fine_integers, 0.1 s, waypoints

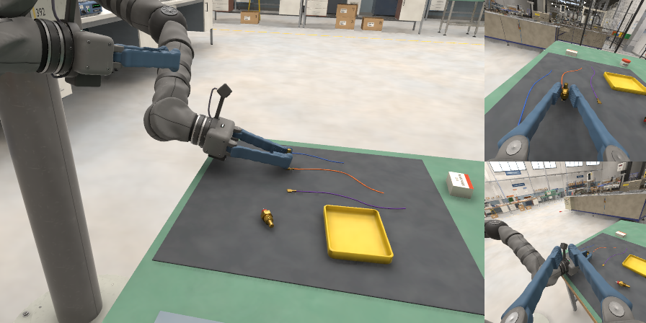R 440 -316 240, 63 75 -21, 77 -64 0, 14. L 648 -219 29, 96 -7 -25, -7 -100 1, 16. Camera 582 -906 365, -3 89 -46, 100 4 3
43960,-31568,23964,-19007,-8910,-15425,1388,64830,-21893,2873,24494,-791,18871,1560

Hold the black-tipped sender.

43968,-31569,23956,-19009,-8907,-15420,1388,65166,-21883,2771,24420,-737,18941,0
